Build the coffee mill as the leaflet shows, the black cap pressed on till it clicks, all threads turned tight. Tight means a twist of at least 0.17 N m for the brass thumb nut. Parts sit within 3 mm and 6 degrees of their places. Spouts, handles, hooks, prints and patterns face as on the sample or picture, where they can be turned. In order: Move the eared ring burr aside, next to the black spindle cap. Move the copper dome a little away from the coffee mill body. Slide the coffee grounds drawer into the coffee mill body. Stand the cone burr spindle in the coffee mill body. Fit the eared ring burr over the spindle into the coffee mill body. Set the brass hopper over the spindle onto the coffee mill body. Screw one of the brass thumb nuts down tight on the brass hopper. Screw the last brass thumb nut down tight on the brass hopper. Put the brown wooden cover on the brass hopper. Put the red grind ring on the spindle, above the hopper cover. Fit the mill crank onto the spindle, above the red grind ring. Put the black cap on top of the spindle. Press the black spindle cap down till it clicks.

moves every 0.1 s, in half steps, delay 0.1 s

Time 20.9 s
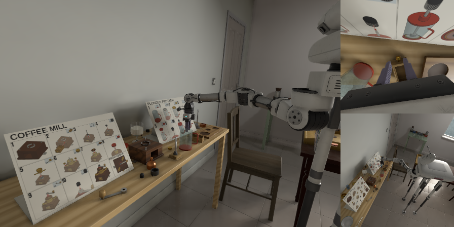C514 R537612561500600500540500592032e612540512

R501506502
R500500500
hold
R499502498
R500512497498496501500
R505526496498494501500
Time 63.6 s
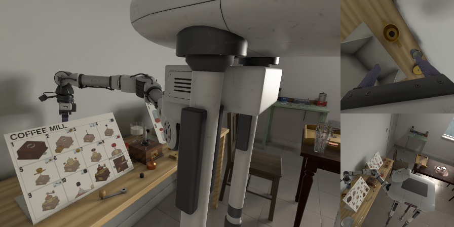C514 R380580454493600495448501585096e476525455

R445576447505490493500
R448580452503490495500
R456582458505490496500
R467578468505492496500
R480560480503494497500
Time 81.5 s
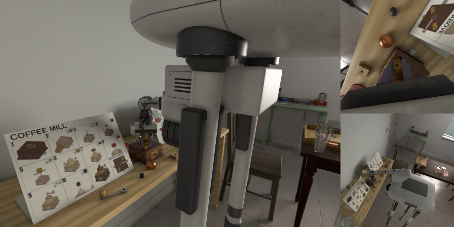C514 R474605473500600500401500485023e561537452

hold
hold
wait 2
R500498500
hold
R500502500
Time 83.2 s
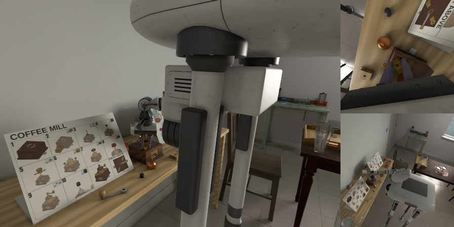C514 R474606473500600500400500507023e561537452

R498502501500606500500
R498502501500606500500
R498502501500604500500e500498500
R498502501500604500500
R498502501498606501500
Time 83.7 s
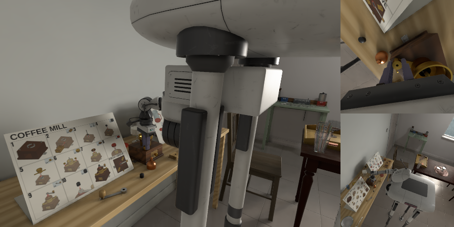C514 R474606473500600501450500586023e561535452

R498502501498606501500
R498502501497606500500
R498502501497606500500
R498502501500606500500e500498500
R498502501500604500500
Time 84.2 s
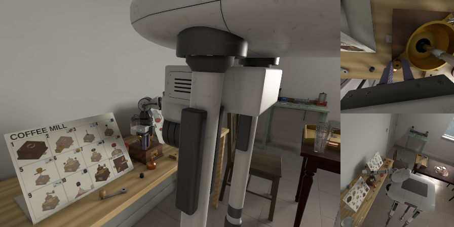C514 R474606473500600500544500590023e560533452

R498502501498604501500
R498502501500606500500
R498502501500606500500
R498502501498606501500
R498502501498606501500
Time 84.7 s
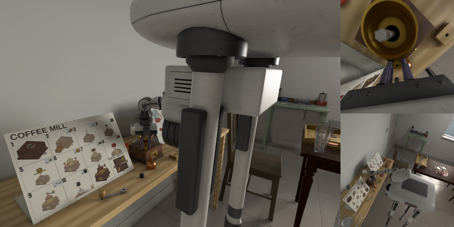C514 R474607473500600500599500514023e560530451

R498502501497606500500
R498502501499604498500e498496501
R498502501500604500500
R498500501500606500500
R498500501500606500500
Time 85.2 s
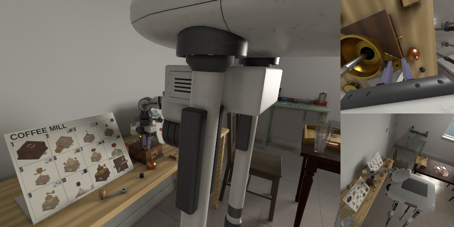C514 R474607473500600500567500425023e559528451

R498502501498598501510
R498502501498562501508
hold
R498500501500504500500
hold
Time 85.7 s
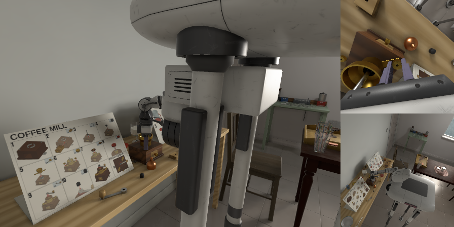C514 R474607473500600500515500401027e558525451

hold
R500500500500492500500
R500500500500454500500
R500500500500414500500
R500502500500396500500
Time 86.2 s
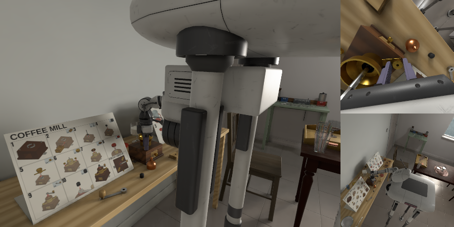C514 R474607473500600500538500407031e558525451

R500500500500392500500
R500500500503390500500
R500500500503392500500
R502500499500392500500e504520502
R500500500500392500500
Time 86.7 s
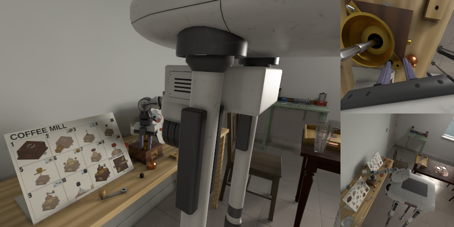C514 R474607473500600500600500493031e559530452

R500500500501392502500
R500500500501392502500
R500500500500390500500
R500500500502390499500
R500500500501392502500
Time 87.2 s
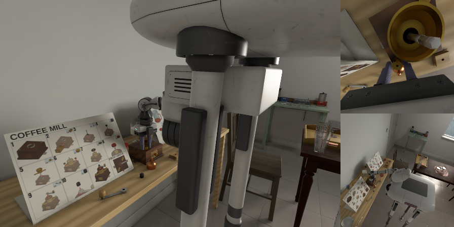C514 R474607473500600500566500575031e560532452

R500500500501392502500
R501500502501392502500
R500500500500392500500
R500500500502392499500
R500500500503392500500
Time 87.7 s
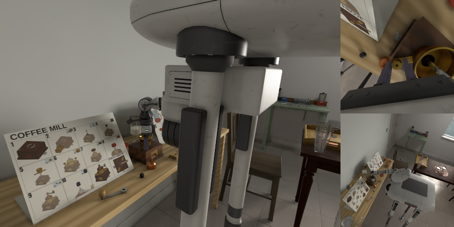C514 R474607473500600500471500596031e560534452

R500500500500392500500e501516502
R500500500500390500500
R500502500500390500500
R500500500501392502500
R500500500501392502500
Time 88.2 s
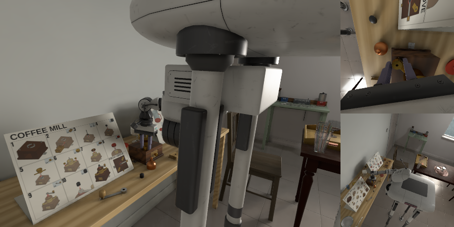C514 R474607473500600500403500525031e561537452

R500500500502392499500
R500500500502392499500
R500500500500392500500
R500500500500392500500
R500500500501398502500
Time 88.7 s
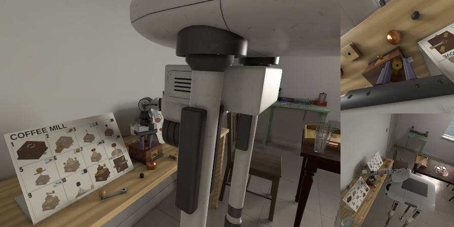C514 R474607473500600500427500431031e561538452

R500500500501436502500
R500500500500478500500
hold
R500500500500500500500
hold
R500500500500500500487
hold
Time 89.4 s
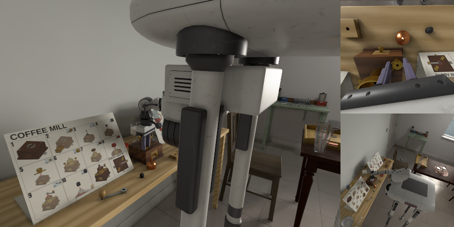C514 R474607473500600500459500409031e561538452

hold
hold
hold
hold
R501500502500508500500
R501500502500546500500
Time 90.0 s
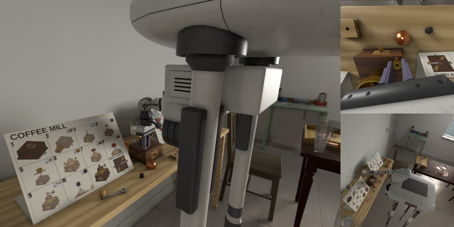C514 R474607473500600500459500409023e561538452

R500500500499586498500e498504501
R500500500499604498500
R500500500499608498500
R500500500497608500500
R500500500497608500500
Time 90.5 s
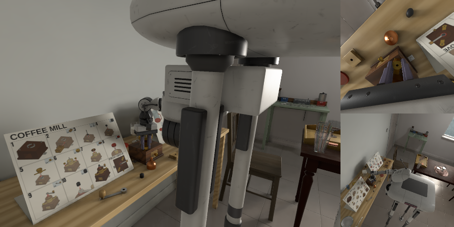C514 R474607473500600500408500460023e561538452

R500500500497610500500
R500500500498610501500
R500500500500608500500
R500500500497608500500e500500500
R498500501497610500500
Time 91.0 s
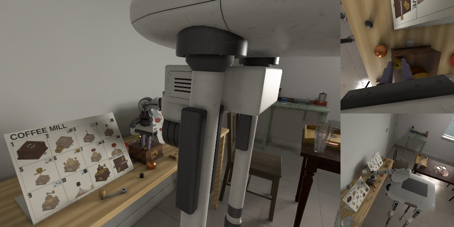C514 R474607473500600500418500557023e561536452

R498500501499610498500
R498500501499608498500
R498500501499608498500
R498500501499608498500
R498500501499608498500
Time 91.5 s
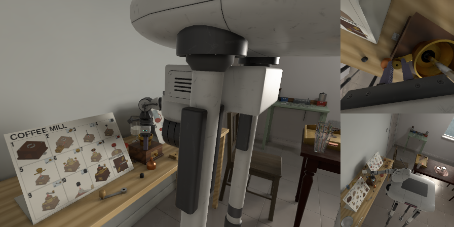C514 R474607473500600500516500599023e560533452

R498500501498608501500e497496500
R498500501498608501500
R498500501497610500500
R498498501497610500500
R498498501498608501500
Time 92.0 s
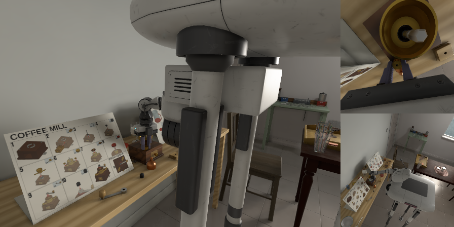C514 R474607473500600500588500548023e560531451

R498498501500608500500e497494500
R498498501498608501500
R498498501498608501500
R500498503497610500500
R500498503497610500500
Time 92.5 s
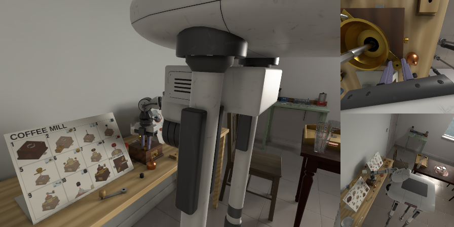C514 R474607473500600500581500442023e559527451

R498498501499608498500
R498498501499600498510e493488501
R498498501499564498509
hold
R500498500500504500500
